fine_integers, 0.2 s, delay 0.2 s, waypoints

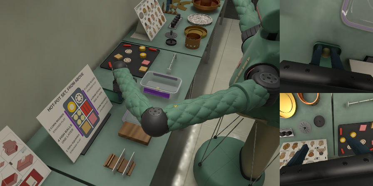R 653 -542 1158, 0 0 -100, 0 100 0, 110. L 804 163 850, 0 0 -100, 14 99 0, 26. Base. Camera 408 1195 1863, 19 -72 -67, -97 -26 0
65325,-54210,115789,1,-31397,-21,11000,80408,16292,84998,-2246,-31295,-44,2592,0,0,0

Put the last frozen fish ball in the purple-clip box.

65342,-54264,115758,1,-31408,-8,11000,77924,14848,90980,-667,-31392,38,2292,37,-40,2
